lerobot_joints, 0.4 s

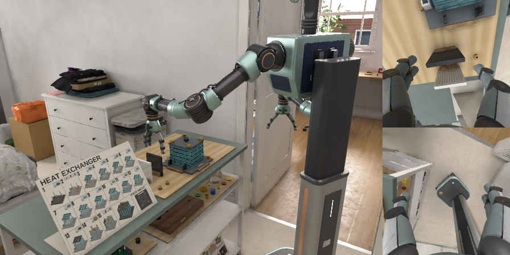R joints -4 -7 114 -7 -109 127, 384 -209 127, -1 0 -100, -64 -77 0, 126, tips 0 -80 143, 12 78 144, -12 79 144. L joints 8 53 75 52 -89 1, 430 588 160, -1 0 -100, -97 -24 0, 113, tips 0 66 145, 12 -64 147, -12 -64 147. Torso joints 917. Base. Camera -912 1055 759, 84 -42 -33, -46 -89 -3
{"right_j1.pos": -4.3, "right_j2.pos": -7.0, "right_j3.pos": 113.6, "right_j4.pos": -7.3, "right_j5.pos": -109.3, "right_j6.pos": 127.1, "right_grip.pos": 100, "right_thumb_x.pos": 0.0, "right_thumb_y.pos": -79.9, "right_thumb_z.pos": 142.7, "right_index_x.pos": 11.5, "right_index_y.pos": 78.5, "right_index_z.pos": 143.9, "right_middle_x.pos": -11.5, "right_middle_y.pos": 78.8, "right_middle_z.pos": 143.9, "left_j1.pos": 8.0, "left_j2.pos": 53.4, "left_j3.pos": 74.5, "left_j4.pos": 52.4, "left_j5.pos": -88.9, "left_j6.pos": 1.3, "left_grip.pos": 89, "left_thumb_x.pos": 0.0, "left_thumb_y.pos": 65.8, "left_thumb_z.pos": 145.3, "left_index_x.pos": 11.5, "left_index_y.pos": -64.1, "left_index_z.pos": 147.0, "left_middle_x.pos": -11.5, "left_middle_y.pos": -64.1, "left_middle_z.pos": 147.1, "t1.pos": 916.9, "forward.pos": 0.0, "left.pos": 0.0, "turn_left.pos": 0.0}

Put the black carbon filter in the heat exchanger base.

{"right_j1.pos": -4.3, "right_j2.pos": -7.0, "right_j3.pos": 113.6, "right_j4.pos": -7.3, "right_j5.pos": -109.3, "right_j6.pos": 127.1, "right_grip.pos": 100, "right_thumb_x.pos": 0.0, "right_thumb_y.pos": -79.0, "right_thumb_z.pos": 143.0, "right_index_x.pos": 11.5, "right_index_y.pos": 78.8, "right_index_z.pos": 143.7, "right_middle_x.pos": -11.5, "right_middle_y.pos": 79.1, "right_middle_z.pos": 143.7, "left_j1.pos": 8.0, "left_j2.pos": 52.3, "left_j3.pos": 73.0, "left_j4.pos": 51.7, "left_j5.pos": -87.2, "left_j6.pos": 7.3, "left_grip.pos": 90, "left_thumb_x.pos": 0.0, "left_thumb_y.pos": 66.5, "left_thumb_z.pos": 144.9, "left_index_x.pos": 11.5, "left_index_y.pos": -64.4, "left_index_z.pos": 146.9, "left_middle_x.pos": -11.5, "left_middle_y.pos": -64.1, "left_middle_z.pos": 146.9, "t1.pos": 916.9, "forward.pos": -0.1, "left.pos": 0.1, "turn_left.pos": 0.0}
